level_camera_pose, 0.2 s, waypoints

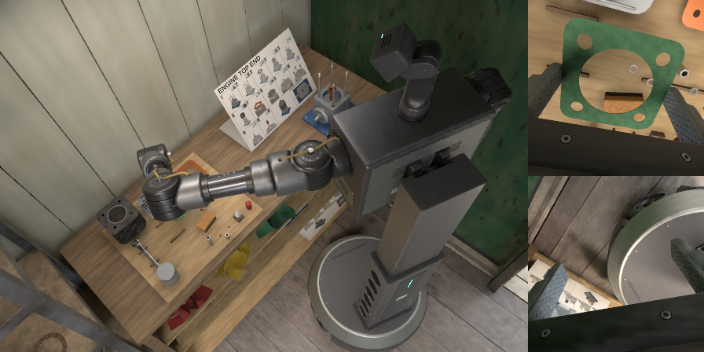R 553 1794 870, 0 100 0, 15 0 -99, 110. L -434 1364 736, -1 100 1, 69 0 73, 107. Base. Camera 2332, -8 85 52, 100 9 0
R638948468500600500515500401110 L392841434499600501569500573107 B500500500

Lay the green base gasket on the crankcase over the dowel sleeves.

L401832445500600500569500573104
